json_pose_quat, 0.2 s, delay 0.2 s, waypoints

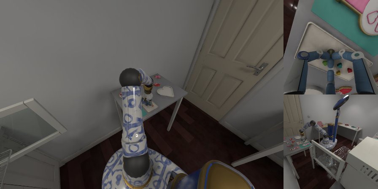R 257 -451 11, 1 0 -100, 94 -34 1, 4, tips 0 -11 132, 9 6 133, -7 4 132. Base. Head -58 43. Camera -16 80 678, 39 -63 -68, -85 -53 0
{"arm": {"position": [0.257, -0.451, 0.011], "rotation": [0.003, 0.818, 0.575, 0.002], "gripper": 0.004, "thumb": [0.000, -0.011, 0.132], "index": [0.009, 0.006, 0.133], "middle": [-0.007, 0.004, 0.132]}, "base": [0.000, 0.000, 0.000], "head": [-1.014, 0.743]}

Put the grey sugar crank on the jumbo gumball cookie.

{"arm": {"position": [0.257, -0.451, 0.041], "gripper": 0.000, "thumb": [0.000, -0.009, 0.131], "index": [0.007, 0.002, 0.130], "middle": [-0.007, 0.005, 0.132]}, "base": [0.000, 0.000, -0.001]}
